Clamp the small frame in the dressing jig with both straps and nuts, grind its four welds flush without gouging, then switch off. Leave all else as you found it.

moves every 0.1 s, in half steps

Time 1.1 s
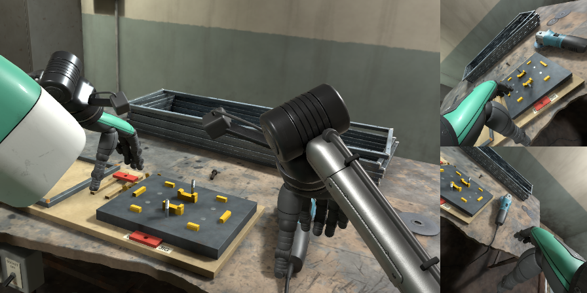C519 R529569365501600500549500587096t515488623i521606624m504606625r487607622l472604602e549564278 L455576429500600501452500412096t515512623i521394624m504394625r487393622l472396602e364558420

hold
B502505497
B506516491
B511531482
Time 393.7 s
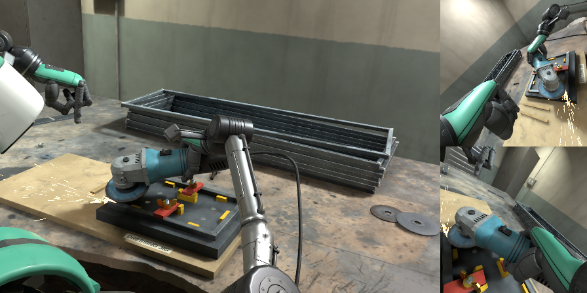C519 R488591462480595526471469591021t522528622i520571624m505558621r488564620l474569609e516587353 L421567479523597508408524470000t521456580i518455624m506456574r490460566l477462560e319560436

R500490497
hold
Rt501534485l500499500
hold
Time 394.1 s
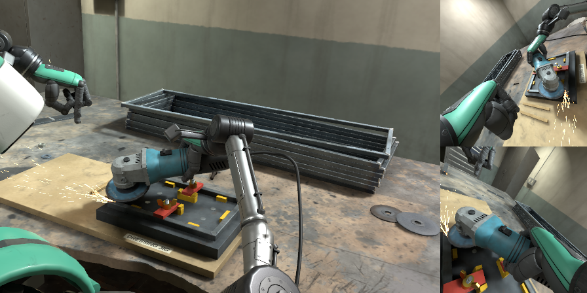C519 R488591462480595526471469591021t523528622i520571624m505558621r488564620l474569609e516587353 L421567479523597508408524470000t521456580i518455624m506456574r490460566l477462560e319560436

hold
hold
hold
hold
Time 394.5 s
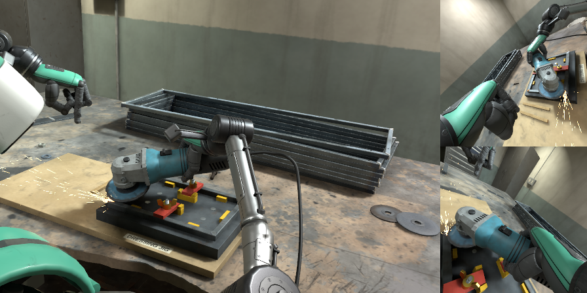C519 R488591462480595526471469591020t523529622i520571624m505558621r488564620l474569609e516587353 L421567479523597508408524470000t521456580i518455624m506456574r490460566l477462560e319560436

hold
R497490497
R496490495
R495490494
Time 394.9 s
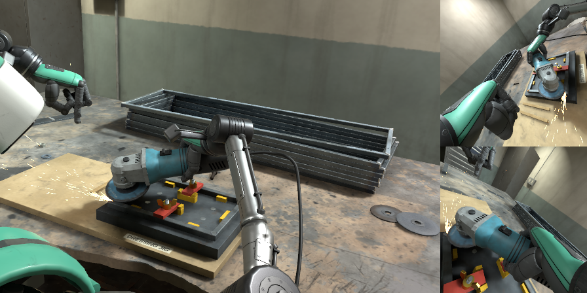C519 R488591462480595526471469591020t523529622i520571624m505558621r488564620l474569609e516587353 L421567479523597508408524470000t521456580i518455624m506456574r490460566l477462560e319560436

R495490494
R495490494
R492490494
hold
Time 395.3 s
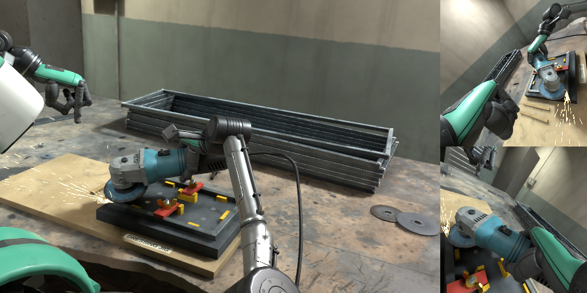C519 R487591461481595526471469591020t523529622i520571624m505558621r488564620l474569609e516587352 L421567479523597508408524470000t521456580i518455624m506456574r490460566l477462560e319560436

R495490494
Re503492497
hold
hold
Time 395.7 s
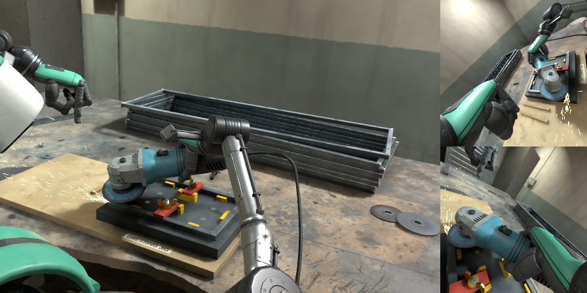C519 R486591461481595526471469590020t523529622i520571624m505558621r488564620l474569609e516586352 L421566479523597508408524470000t521456580i518455624m506456574r490460566l477462560e319560435

hold
hold
hold
hold
